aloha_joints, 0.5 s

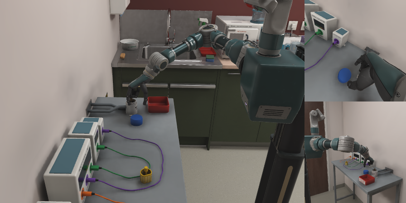R joints 101 66 -115 110 73 -37 47, 545 -197 101, -4 25 -97, 98 17 0, 38, tips 15 11 125, 15 83 126, 6 44 74, -10 40 66, -22 39 59. Torso joints 713. Base. Camera 353 921 685, 9 -89 -45, -99 -11 2
[1.761, 1.161, -2.008, 1.924, 1.278, -0.640, 0.823, 0.39, 0.015, 0.011, 0.125, 0.015, 0.083, 0.126, 0.006, 0.044, 0.074, -0.010, 0.040, 0.066, -0.022, 0.039, 0.059, 0.713, 0.000, 0.000, 0.000]

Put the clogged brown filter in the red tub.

[1.765, 1.290, -1.993, 1.981, 1.132, -0.629, 1.220, 0.34, 0.015, 0.014, 0.124, 0.015, 0.080, 0.126, 0.006, 0.044, 0.075, -0.010, 0.040, 0.067, -0.021, 0.039, 0.059, 0.713, 0.000, 0.000, 0.000]
